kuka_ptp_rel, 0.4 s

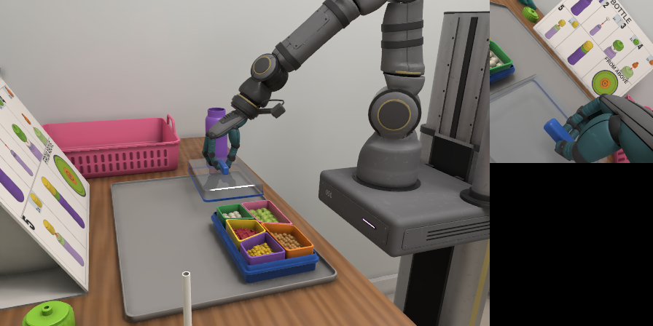R joints 40 -3 20 136 48 17 -62, 423 -79 78, 0 0 -100, 100 0 0, 10, tips 13 28 104, 17 51 105, 4 50 105. Torso joints 489. Base. Camera 658 731 368, -31 -89 -32, -94 33 2

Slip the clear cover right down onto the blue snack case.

PTP_REL {A1 -1.03, A2 -5.24, A3 7.25, A4 1.50, A5 -9.01, A6 -0.20, A7 17.22}
GRIP(0.0)
